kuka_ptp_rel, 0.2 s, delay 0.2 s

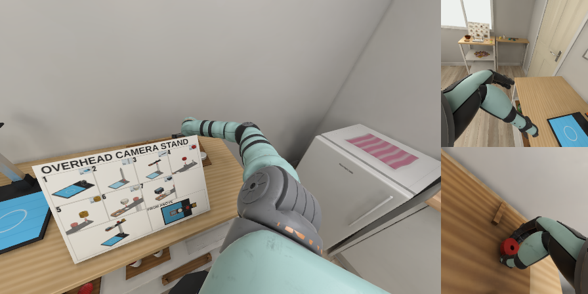R joints 42 71 -47 67 65 -65 86, 537 -586 23, 0 0 -100, 63 -78 0, 30, tips 13 17 105, 18 60 105, 3 59 106. L joints 26 140 6 126 -100 63 -60, 433 301 451, 64 -40 -65, -43 -89 13, 81, tips 13 10 103, 18 -89 104, 3 -89 105. Torso joints 278. Base. Head -60 37. Camera 83 -76 566, 34 -69 -64, -86 -50 8

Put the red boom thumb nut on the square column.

R: PTP_REL {A1 0.87, A2 1.74, A3 -0.46, A4 1.70, A5 1.71, A6 -1.31, A7 0.48}
R: GRIP(14.5)
L: PTP_REL {A1 0.23, A2 -0.02, A3 -0.08, A4 -0.03, A5 0.09, A6 0.10, A7 -0.17}
